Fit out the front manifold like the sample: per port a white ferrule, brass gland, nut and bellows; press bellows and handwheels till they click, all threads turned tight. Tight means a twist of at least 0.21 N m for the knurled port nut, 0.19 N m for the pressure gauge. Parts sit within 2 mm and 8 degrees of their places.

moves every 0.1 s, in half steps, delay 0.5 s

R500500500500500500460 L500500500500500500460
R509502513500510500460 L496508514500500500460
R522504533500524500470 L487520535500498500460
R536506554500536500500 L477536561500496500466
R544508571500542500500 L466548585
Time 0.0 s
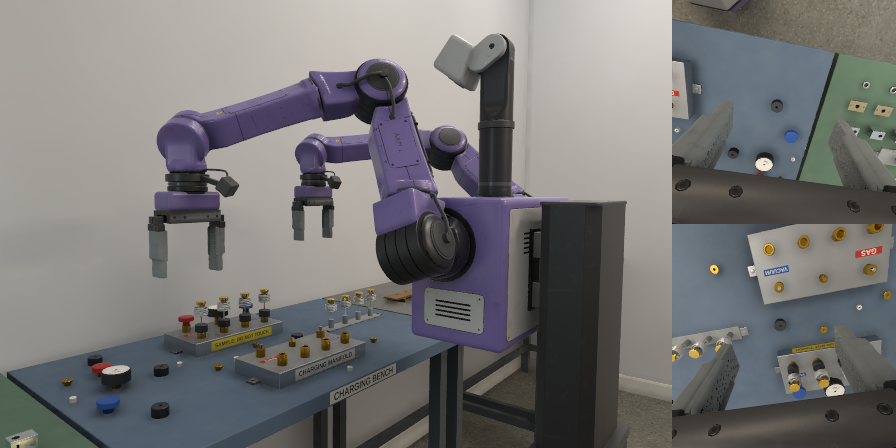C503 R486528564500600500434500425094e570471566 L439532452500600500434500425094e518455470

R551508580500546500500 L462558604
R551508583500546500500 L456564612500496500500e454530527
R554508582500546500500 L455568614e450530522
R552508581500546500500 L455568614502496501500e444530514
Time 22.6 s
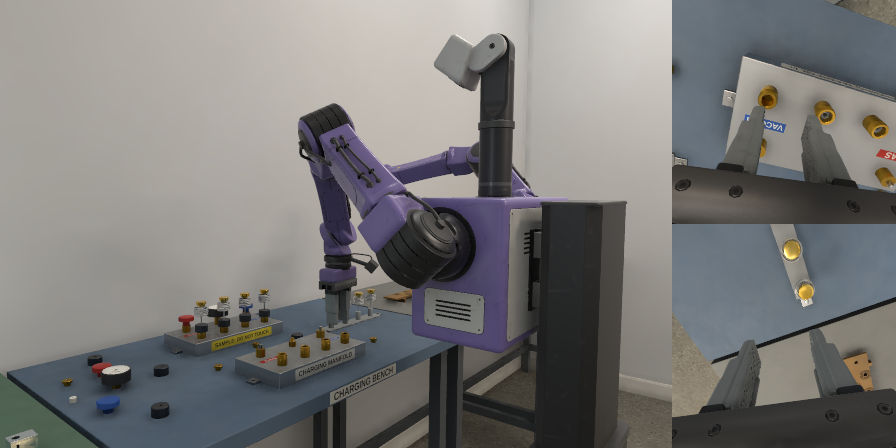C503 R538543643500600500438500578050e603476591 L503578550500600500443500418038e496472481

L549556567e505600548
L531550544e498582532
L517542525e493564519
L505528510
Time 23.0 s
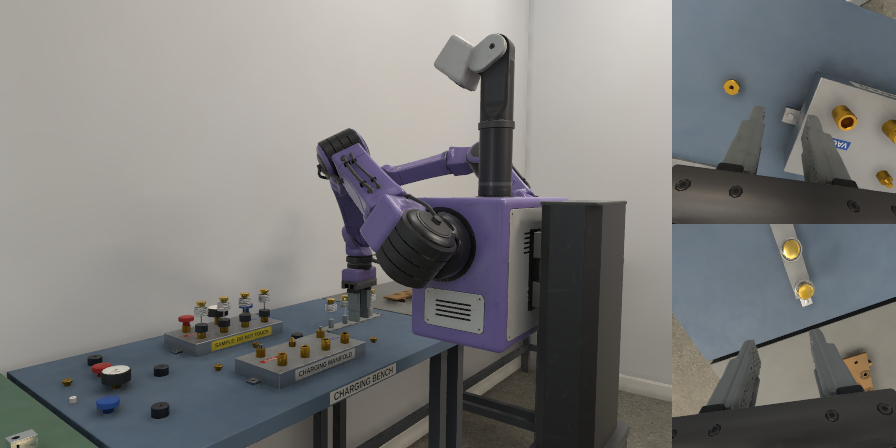C503 R539543643500600500438500578050e603476591 L517582567500600499442499418038e503481495

L502514504
hold
hold
hold
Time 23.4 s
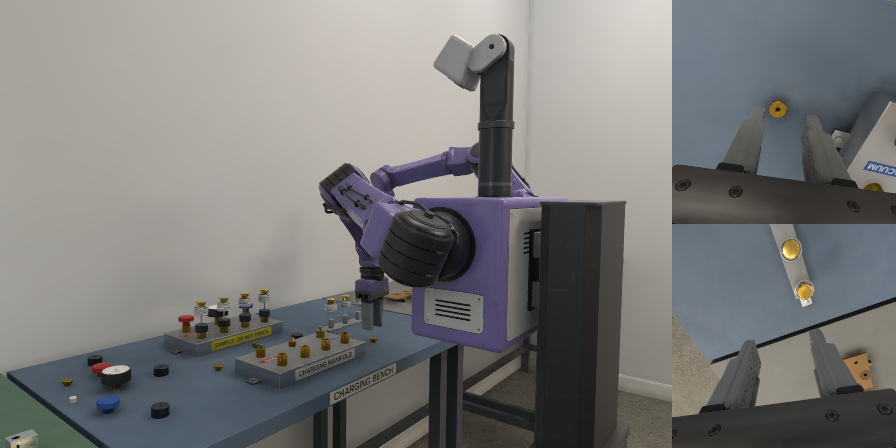C503 R538544643500600500438500578050e603476591 L525590578500600499442499418038e505498505

L500512500e493514500
L500524500e487528501
L500530500e486536503
L499526502e492528502
L497516501e493518500
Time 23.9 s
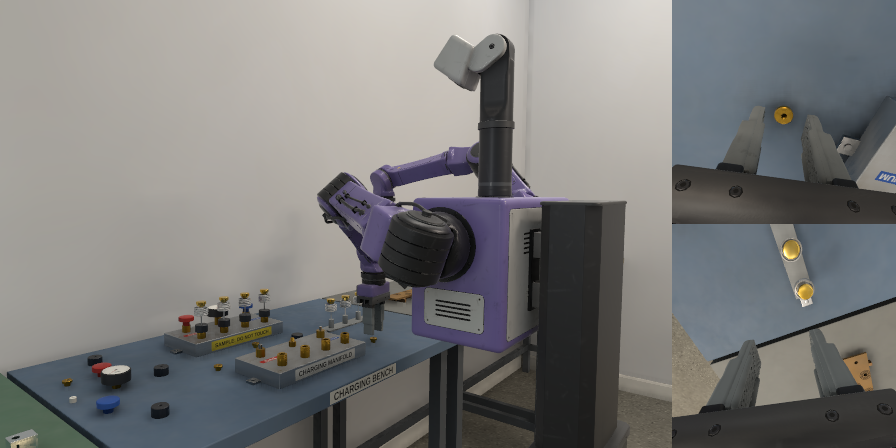C503 R538543643500600500438500578050e603476591 L525593579500600500443500418038e504502506

L500508500
hold
hold
hold
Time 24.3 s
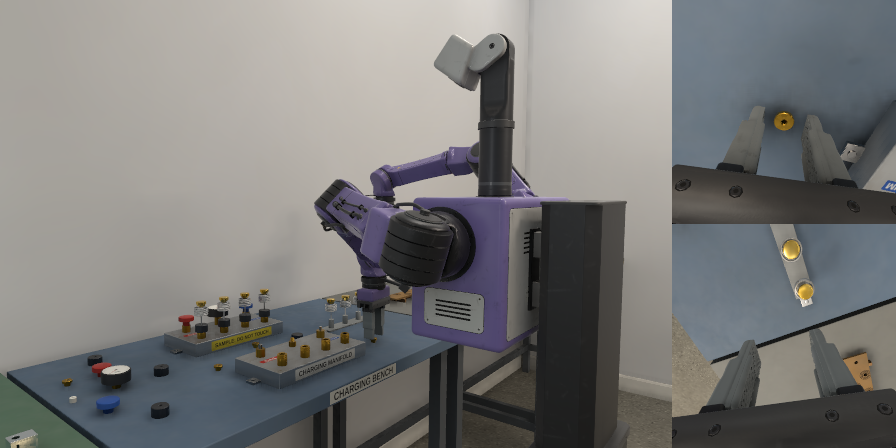C503 R538543643500600500438500578050e603476591 L525596579500600500442500418038e503506506

L500500500500500500462
hold
hold
hold
hold
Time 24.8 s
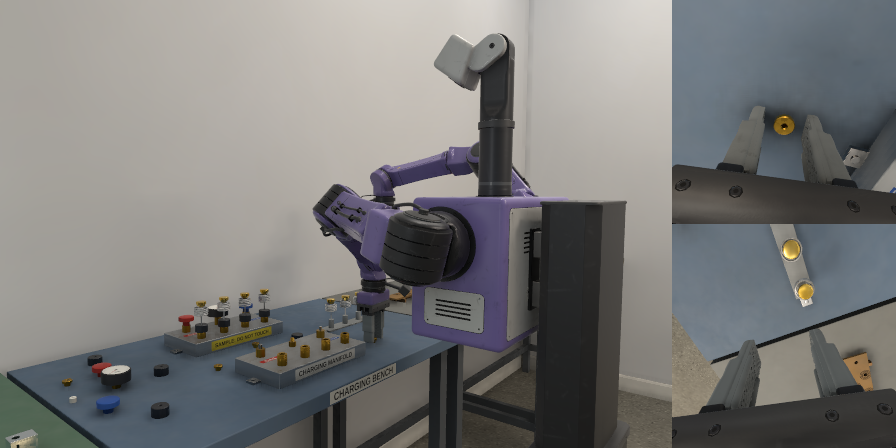C503 R538543643500600500438500578050e603476591 L525598579500600500442500418038e502508506

hold
L498474496e485492490
L491448487e471476479
L472424466500502500500e451450461
L455418440e436430440
L439420418500502500500e432416425
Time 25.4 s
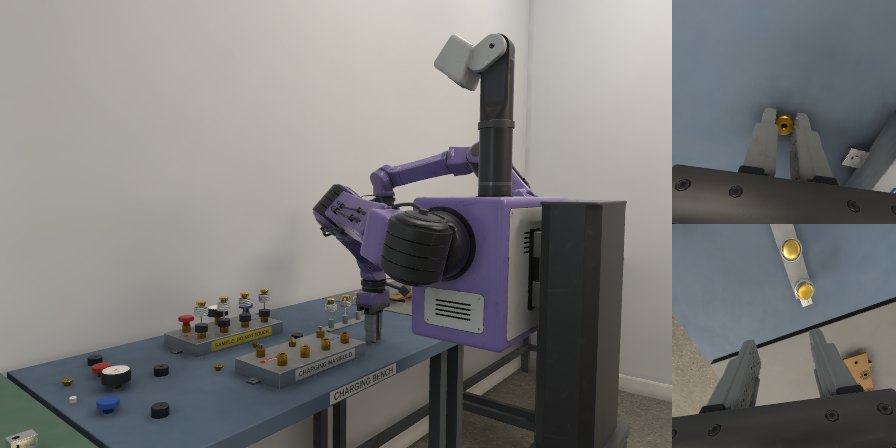C503 R538543643500600500438500578050e603476591 L525598579500600500442500418017e502508506

L430430402500502500500
L425442395
L422456388498502499500e434442396
L420470387497504501500e435460394
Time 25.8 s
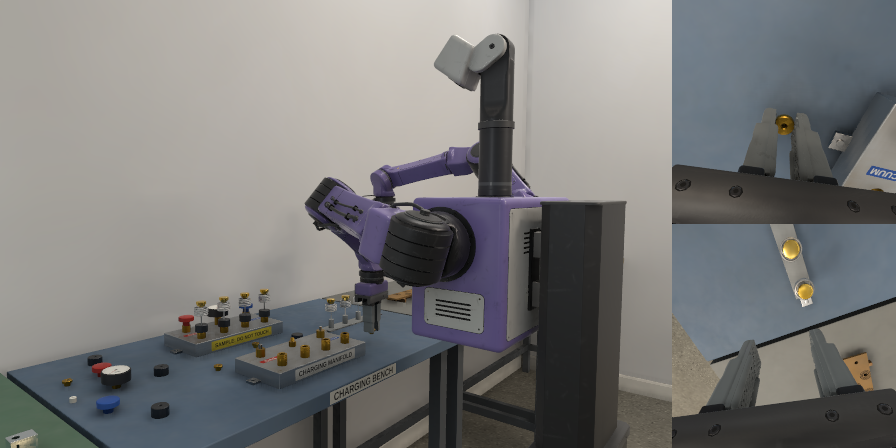C503 R539544643500600500438500578050e603476591 L523590576500600500442500418017e498505503

L419486389e439474394
L429502400e449488405
L441514414498502499500
L460524441
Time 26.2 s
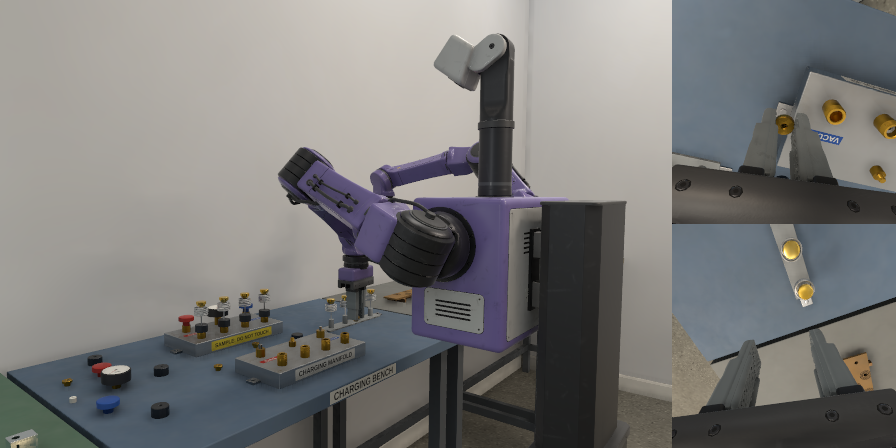C503 R538543643500600500438500578050e603476591 L511578560500600501441501419017e486491490

L477530466498502499500
L488524485
L496514495
hold
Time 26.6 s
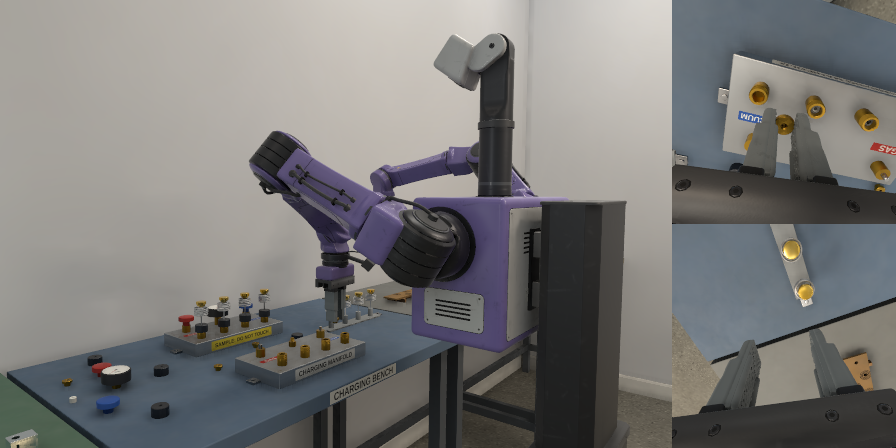C503 R538543643500600500438500578050e603476591 L498576543500600501440501420017e475485472

hold
hold
L501510498
L501520498
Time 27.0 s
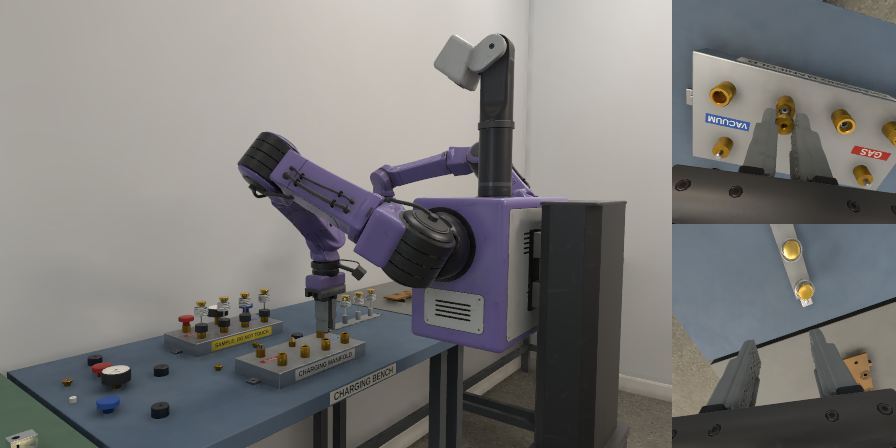C503 R538543643500600500438500578050e603476591 L494580537500600500439500421017e472487466

L501526498
L500522500
L500516500
hold
hold
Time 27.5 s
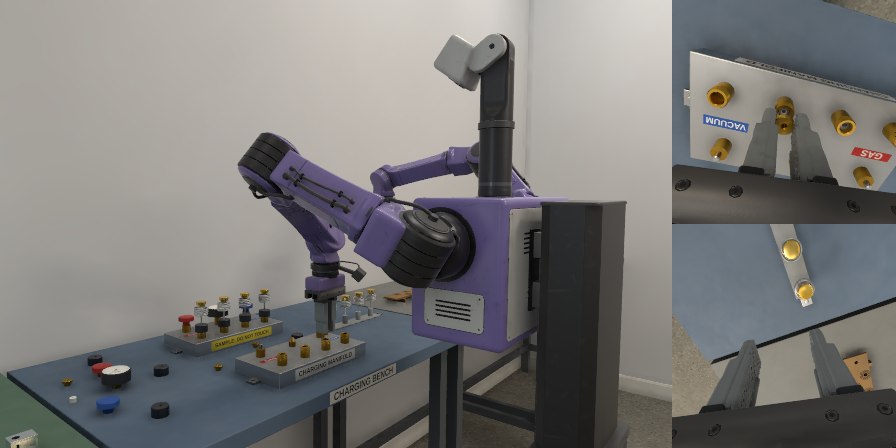C503 R538543643500600500438500578050e603476591 L494581537500600500439500421017e471487466

hold
hold
hold
L500500500500500500520
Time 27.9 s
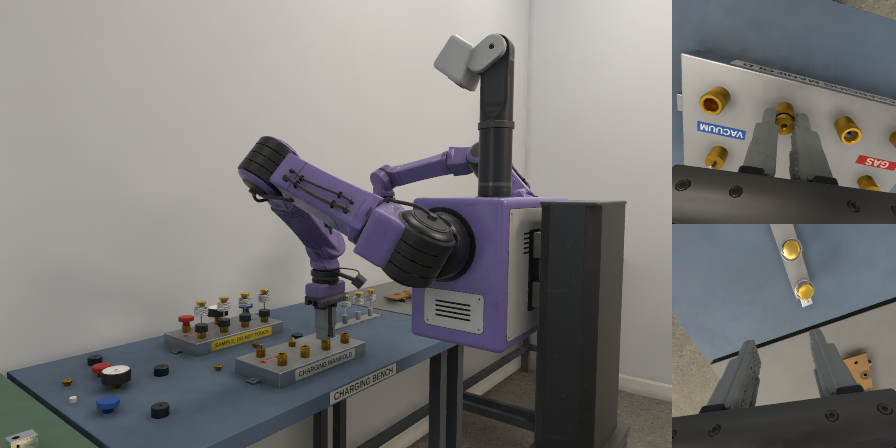C503 R538543643500600500438500578050e603476591 L494585537500600500439500421017e471488468

hold
hold
hold
hold
hold
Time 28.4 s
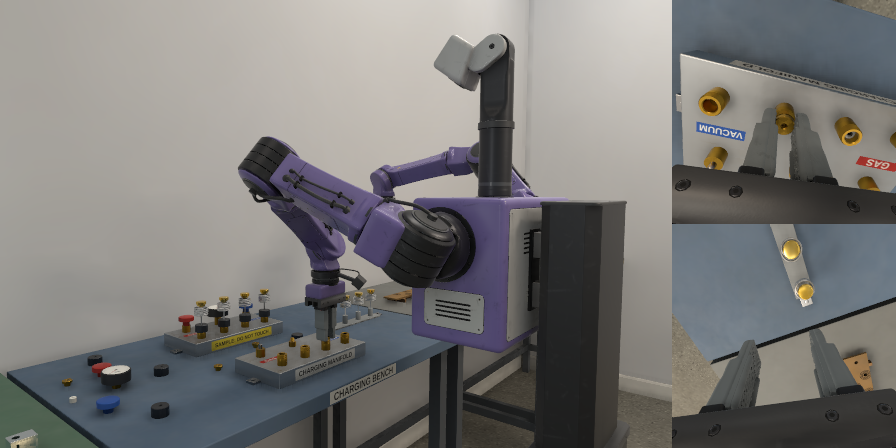C503 R538543643500600500438500578050e603476591 L494585537500600500439500421017e471488468

L498486499
L498466499e501488487
L483450508e500488486
L458450525e498498492
L430464543e496512507
L409486556e495530523
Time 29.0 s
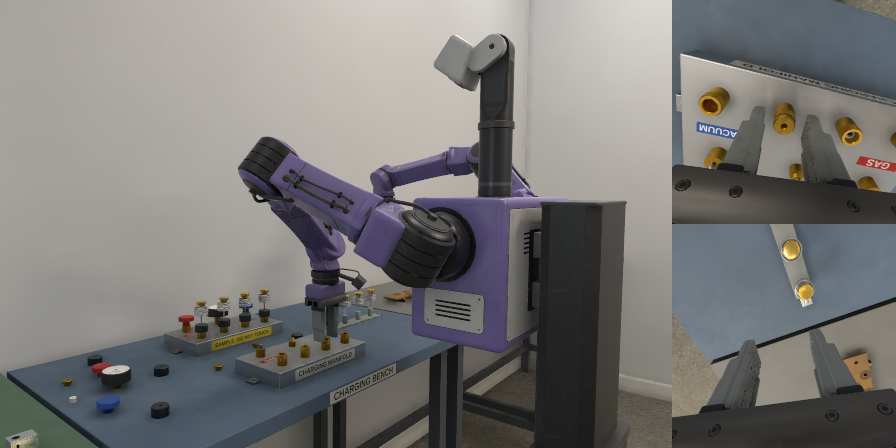C503 R538543643500600500438500578050e603476591 L494585537500600500439500421037e471488468

L398504563e494542534
L394518565e495552544
L394526565e500558552
L395534563e505564558
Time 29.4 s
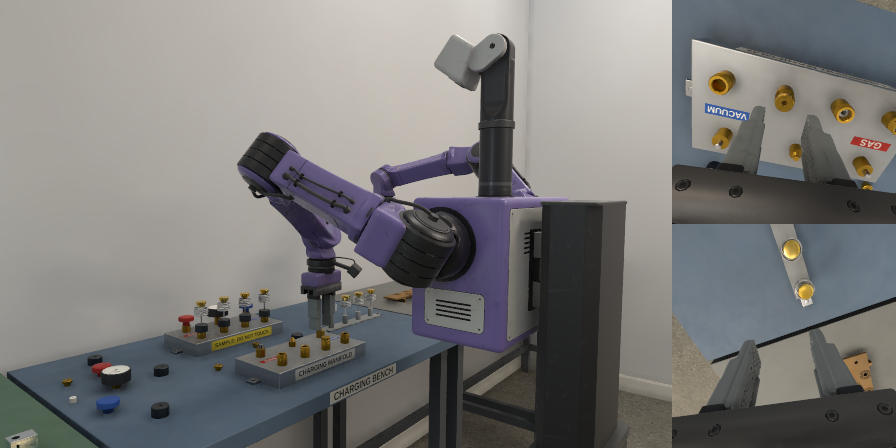C503 R539543642500600500438500578050e603476591 L488577540500600500439500421037e471487466

L398540563501500503500e510574561
L402544560
L412546555
L425546547
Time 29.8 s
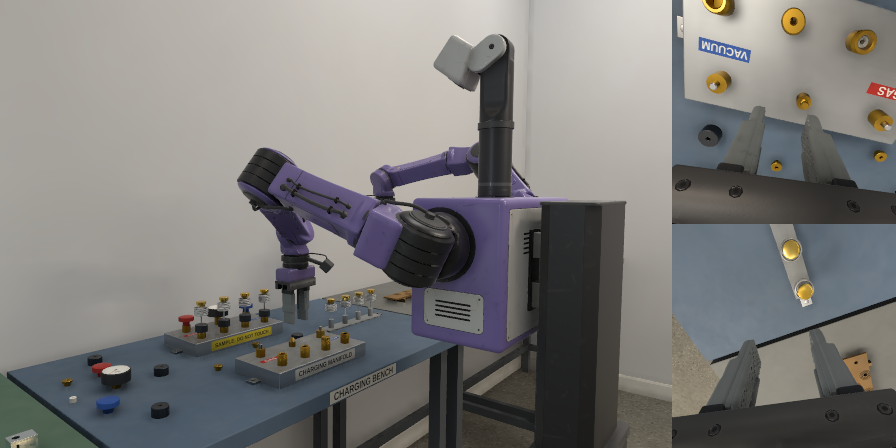C503 R538543643500600500438500578050e603476591 L473578550501600500439500421037e470493470

L445542534
L468538520
L484530511
hold
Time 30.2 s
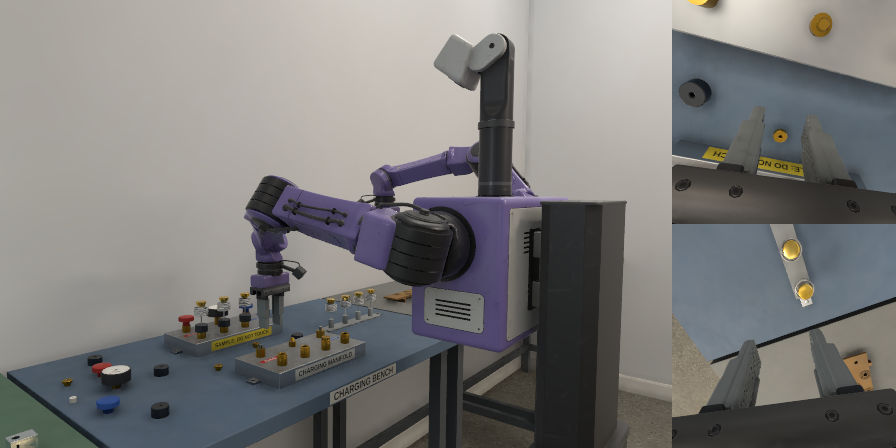C503 R538543643500600500438500578050e603476591 L457584561501600499439500421037e472505481

hold
hold
hold
L500514500
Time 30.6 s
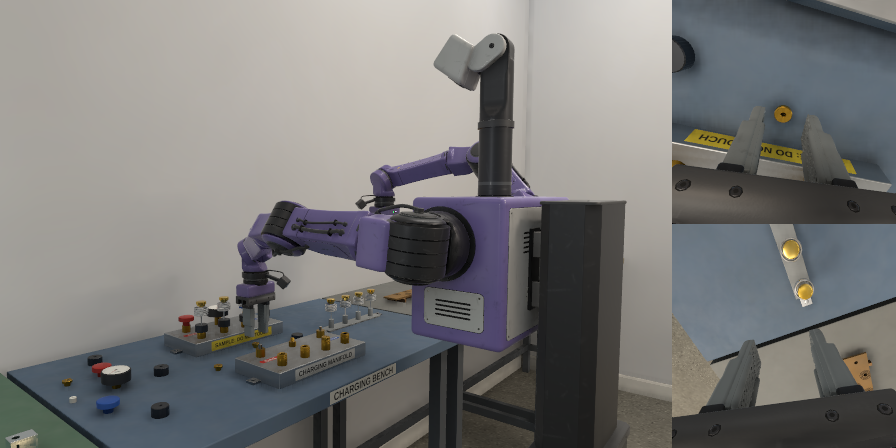C503 R538544643500600500438500578050e603476591 L448591566501600500439500421037e478516490

L500524500
L501530498
L500526500
L500516500
L500508500
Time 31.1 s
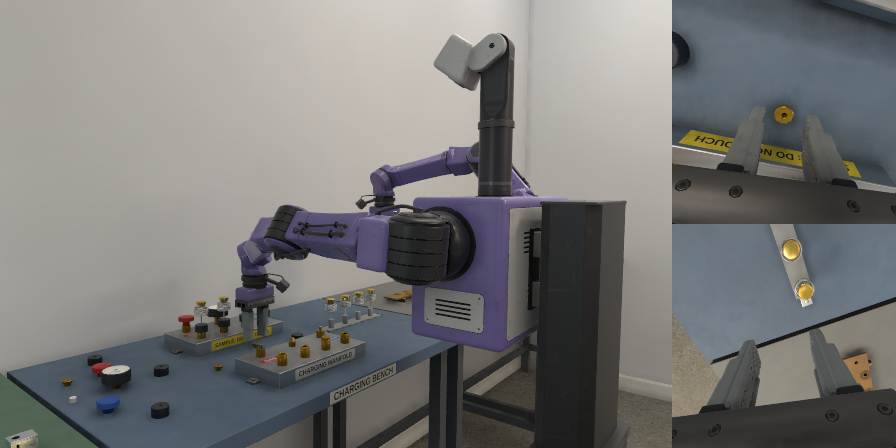C503 R538543643500600500438500578050e603476591 L448593567500600500439500421037e479518491

hold
hold
hold
L500500500500500500462
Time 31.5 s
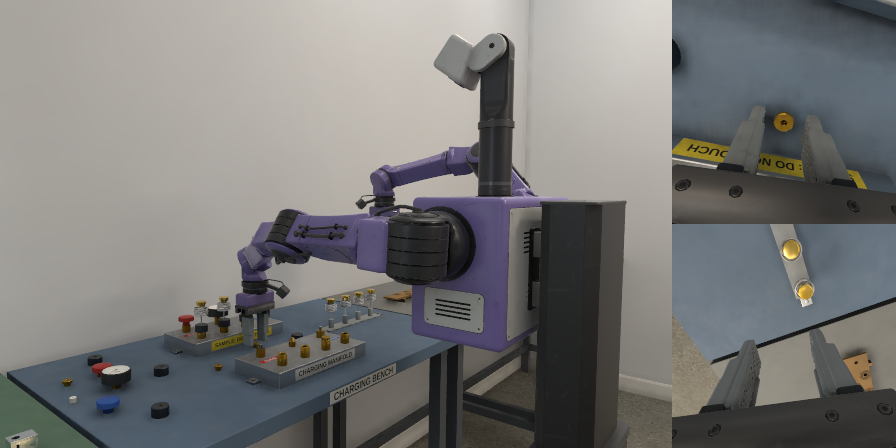C503 R538543643500600500438500578050e603476591 L448597567500600500439500421037e479521492

hold
hold
hold
hold
hold
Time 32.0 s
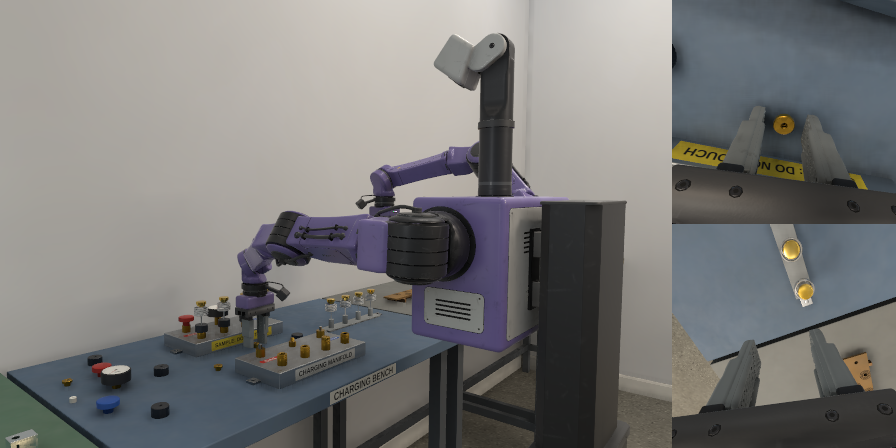C503 R538543643500600500438500578050e603476591 L448598567500600500439500421037e479521492

L502478497
L508454491
L522432474e462432452
L539424451e452414426
L557428430e451406409
L570436417e460408403
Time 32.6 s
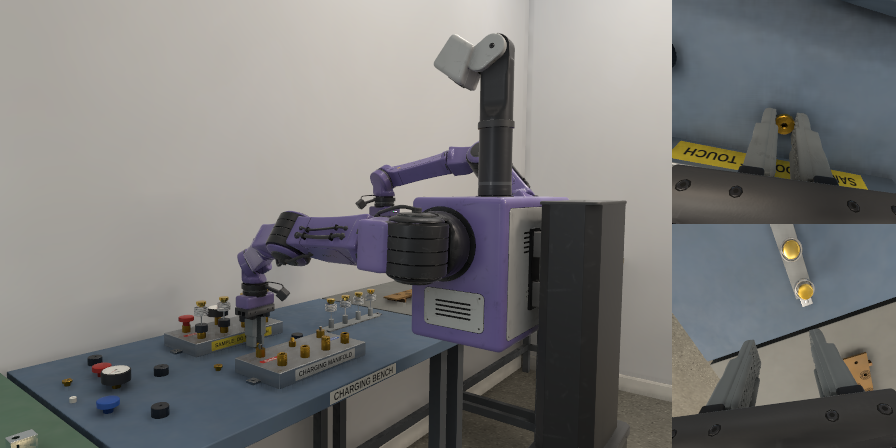C503 R538543643500600500438500578050e603476591 L448598567500600500439500421018e479521492

L577444409e471416405
L579452406e480426406
L582462403e486436410
L583474401e491446414
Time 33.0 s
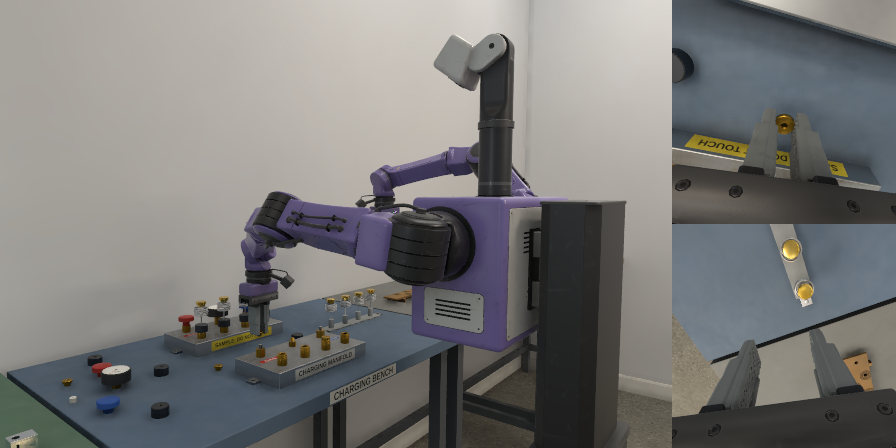C503 R538544643500600500438500578050e603476591 L451588562499600500439500421018e474512486

L582484403e497454420
L579492406e500464426
L569504418e500476441
L557514434
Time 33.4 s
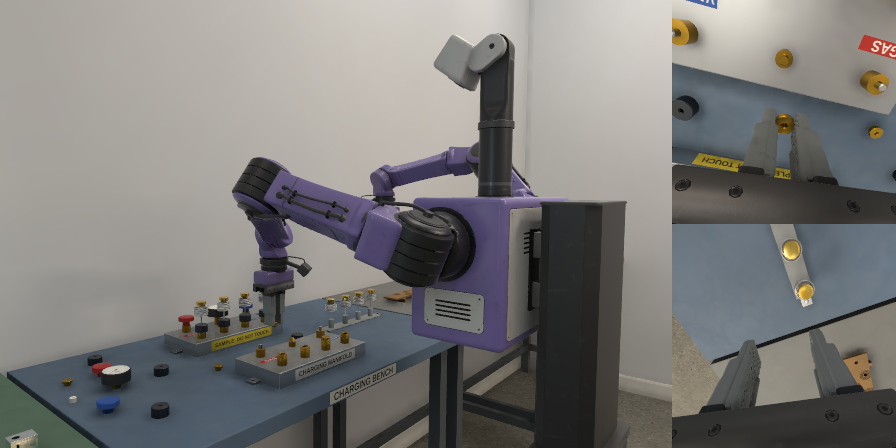C503 R538543643500600500438500578050e603476591 L465578545499600501439500421018e467494466

L536524459
L519528479
L507522493
L502512497
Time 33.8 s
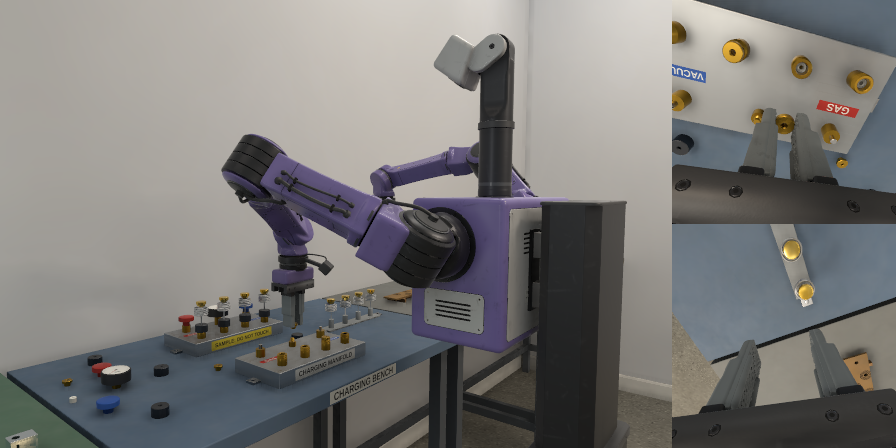C503 R538543643500600500438500578050e603476591 L477576531499600501439500421018e467489455

hold
hold
L500500500
hold
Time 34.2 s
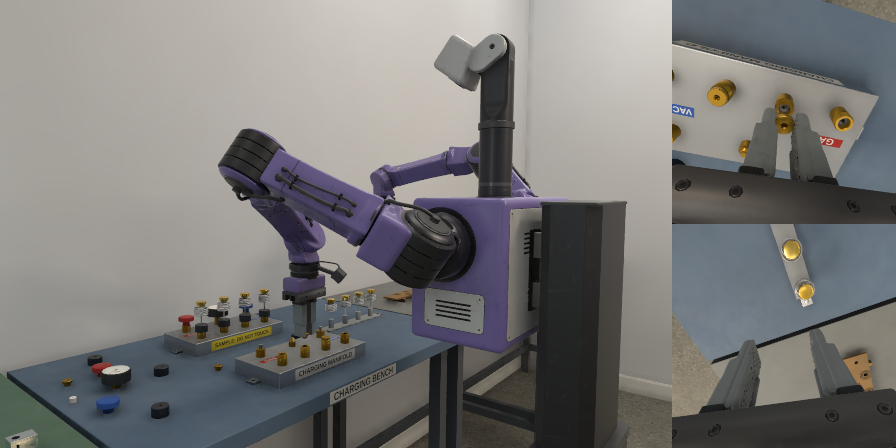C503 R538543643500600500438500578050e603476591 L482580524500600500439500421018e467487450

L499506502
L500514500
L500522500
L500524500
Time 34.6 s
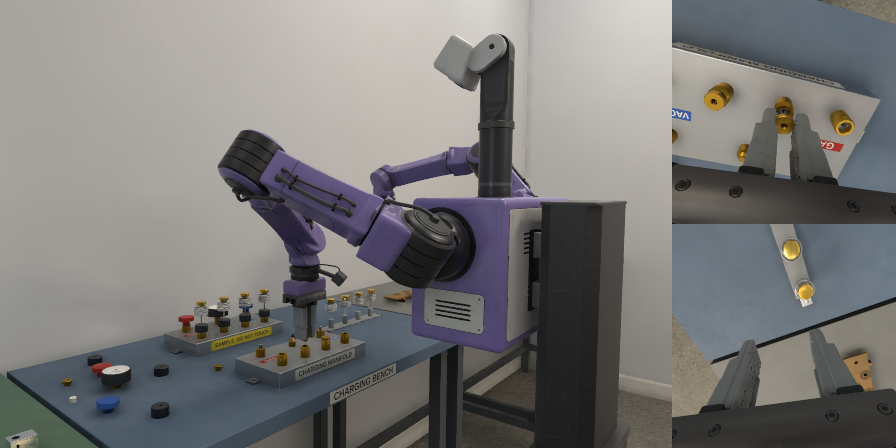C503 R538543643500600500438500578050e603476591 L482581524500600500439500421018e466488451

L500520500
hold
hold
hold
hold
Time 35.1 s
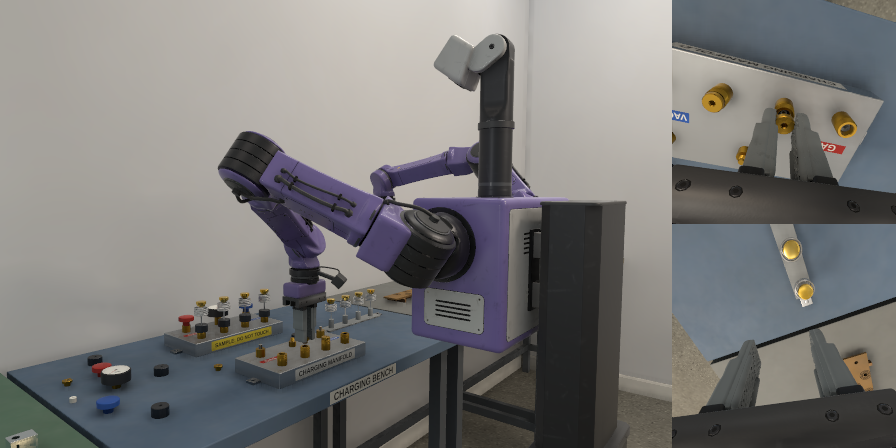C503 R538543643500600500438500578050e603476591 L482583524500600500439500421018e466489452

L500500500500500500520
hold
hold
hold
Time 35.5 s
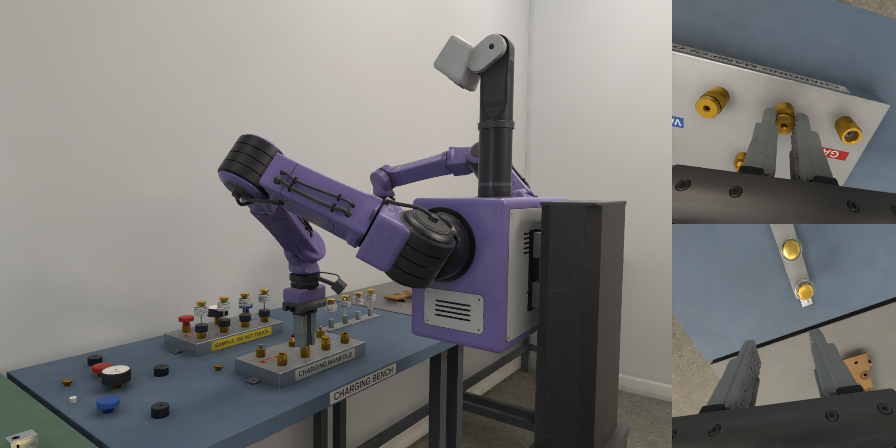C503 R538543643500600500438500578050e603476591 L482585524500600500439500421018e466489452

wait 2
L498486499e498500492
L496460500e502490482
L469446499
L432448499
L396466500
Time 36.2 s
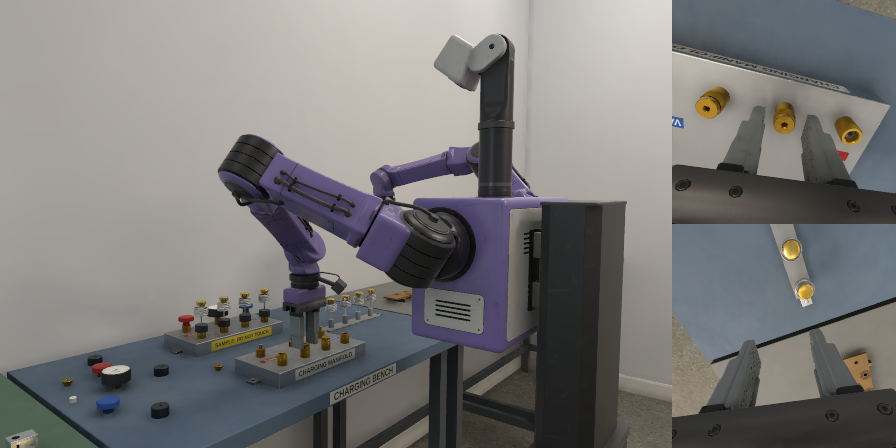C503 R538543643500600500438500578050e603476591 L482585524500600500439500421038e466489453

L371484500e486526477
L360498500e483536486
L357508501e482540498
L360520500e484542511
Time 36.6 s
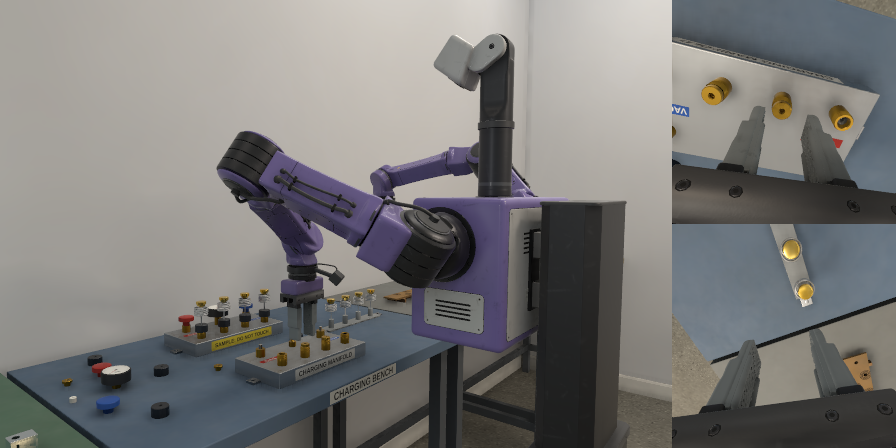C503 R539543643500600500438500578050e603476591 L478578524500600500439500421038e466488449

L367538500e484548521
L387556499
L416572498
L448572500
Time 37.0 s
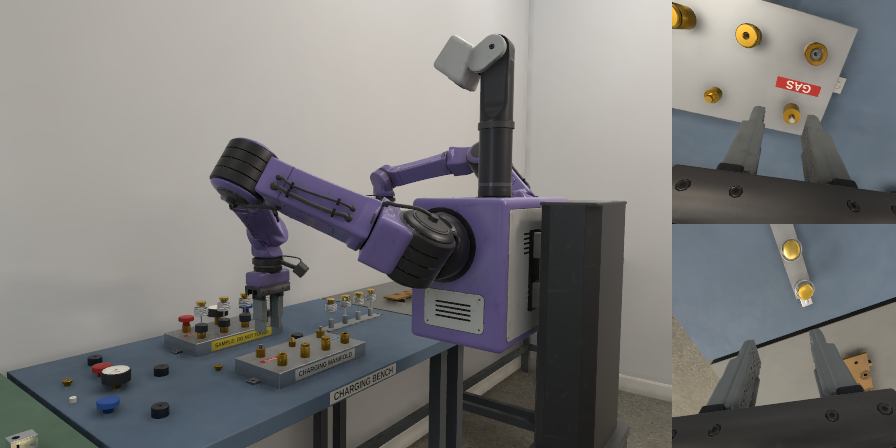C503 R538543643500600500438500578050e603476591 L459576525500600500439500421038e464491446

L476564501
L490544501
hold
L500510500
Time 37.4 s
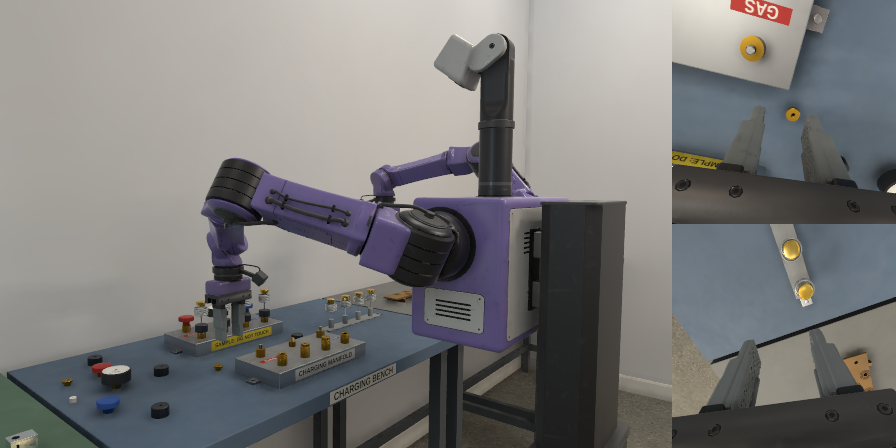C503 R538543643500600500438500578050e603476591 L438582525501600500439500421038e462499449

hold
hold
hold
L502512501
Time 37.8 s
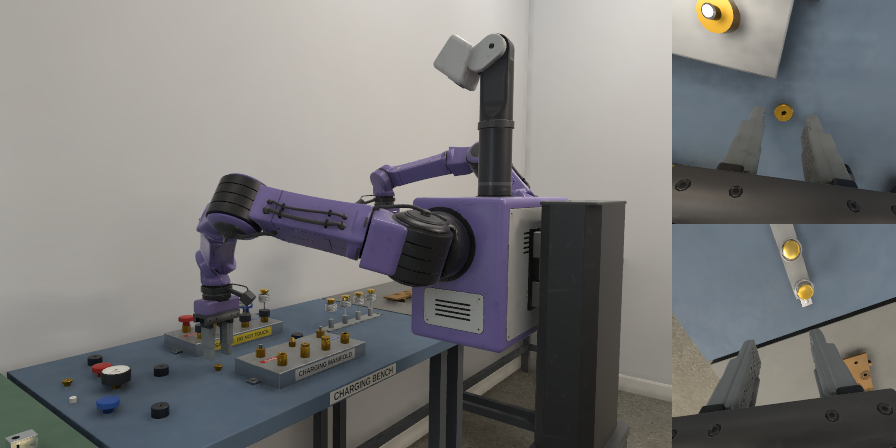C503 R538543643500600500438500578050e603476591 L433592525500600500439500421038e461505452

L502524501
L502530501
L500526500e497518501
hold
L501508498
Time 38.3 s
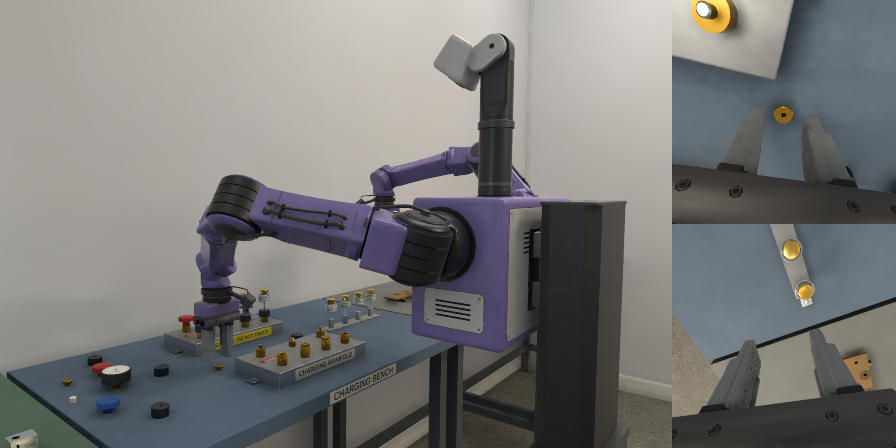C503 R538543643500600500438500578050e603476591 L433593525500600500439500421038e460505453

hold
hold
hold
L500500500500500500462
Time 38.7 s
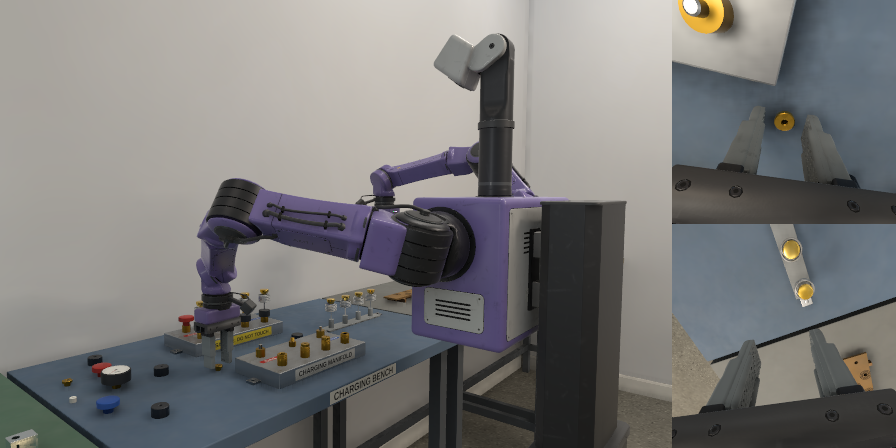C503 R538543643500600500438500578050e603476591 L433597525500600500439500421038e460507454

hold
hold
hold
hold
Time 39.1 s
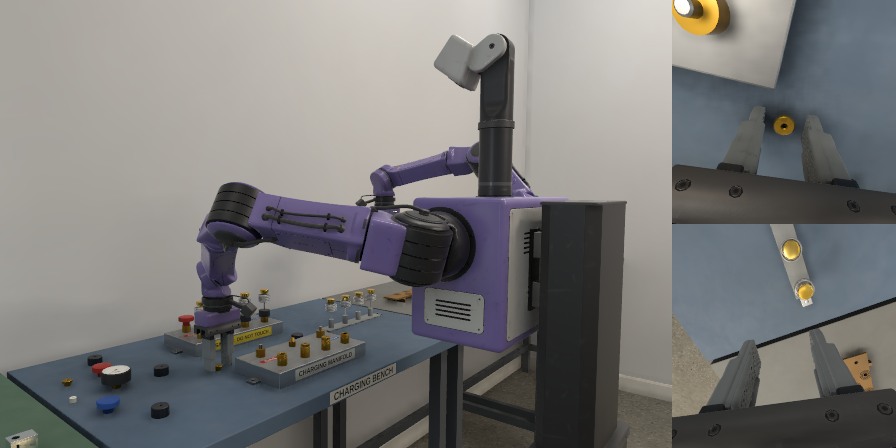C503 R538543643500600500438500578050e603476591 L433598525500600500439500421038e460508453

hold
L500476500
L501450498
L510416495
L525400490e508448465
L555404481e510446452
L583422470
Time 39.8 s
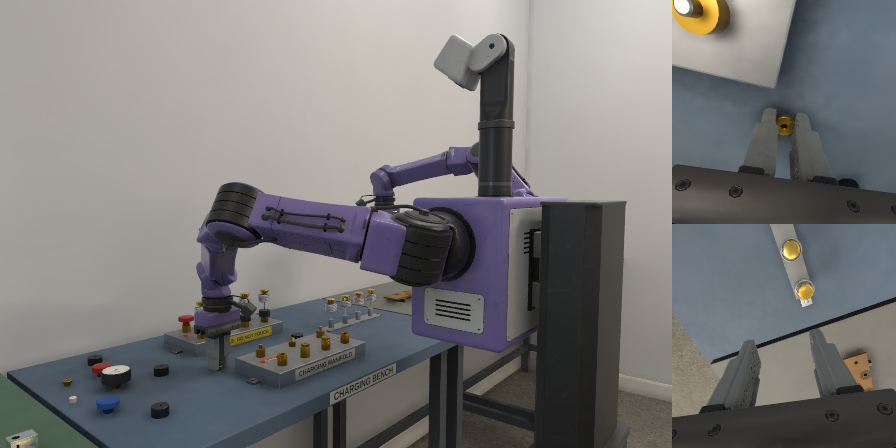C503 R538543643500600500438500578050e603476591 L433598525500600500439500421017e460508453

L605444463
L615462458
L621480456e513470447
L618494457e510482454
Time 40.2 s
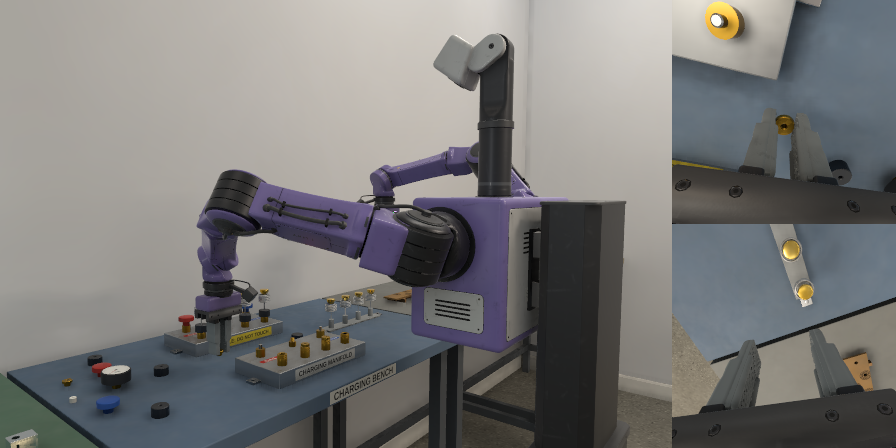C503 R538544643500600500438500578050e603476591 L435587524500600500439500421017e461502450

L603510462
L584522469
L556530479
L531532489
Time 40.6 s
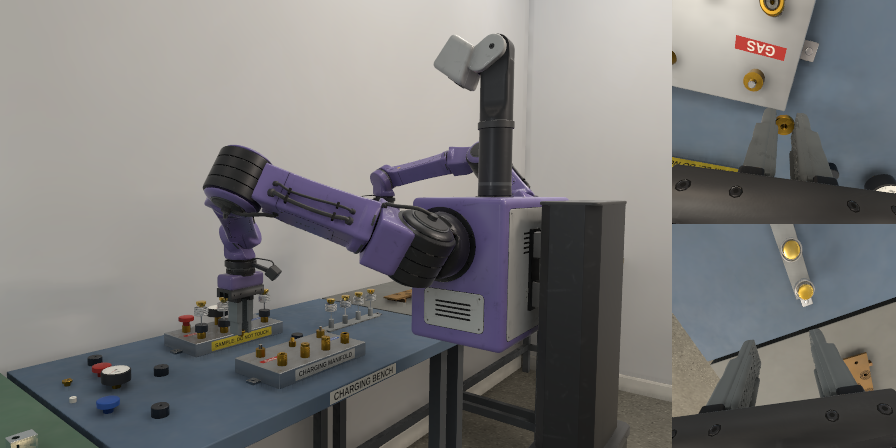C503 R538543643500600500438500578050e603476591 L450576519499600501439500421017e463493440

L512524496
hold
hold
hold
